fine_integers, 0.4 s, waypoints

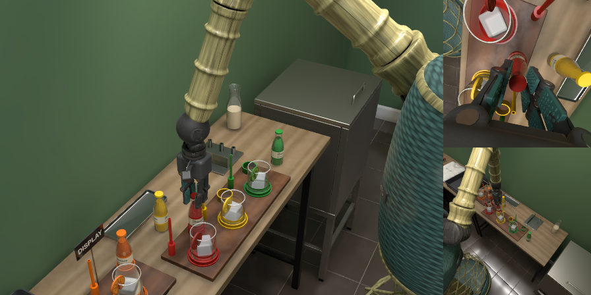R 641 -223 985, 0 0 -100, 91 -42 0, 26. Base. Camera 463 911 1946, 8 -82 -57, -100 -9 0
64119,-22297,98538,26432,16945,48,2562,0,0,0

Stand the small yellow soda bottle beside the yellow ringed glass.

64039,-22282,98726,26422,16940,52,4007,1,1,3
